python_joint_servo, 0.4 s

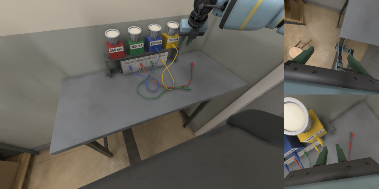R joints 147 54 -112 84 -94 75 -131, 641 -429 1018, 41 -16 -90, -35 -94 0, 28. L joints 19 120 43 119 -49 99 -134, 350 328 1135, 0 0 -100, 0 -100 0, 110. Torso joints 368. Base. Head -20 51. Camera 199 -26 1264, 59 -22 -78, -35 -94 0
right.servo_j([2.558, 0.951, -1.953, 1.458, -1.647, 1.307, -2.284])
right.gripper.move(0.028)
left.servo_j([0.337, 2.094, 0.749, 2.074, -0.858, 1.725, -2.331])
left.gripper.move(0.110)
torso.move(0.368)
base.move(0.000, 0.000, 0.000)
head.move(-0.353, 0.891)

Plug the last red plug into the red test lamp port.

right.servo_j([2.485, 1.015, -2.028, 1.310, -1.711, 1.230, -2.188])
left.servo_j([0.339, 2.095, 0.751, 2.072, -0.857, 1.727, -2.331])
torso.move(0.367)
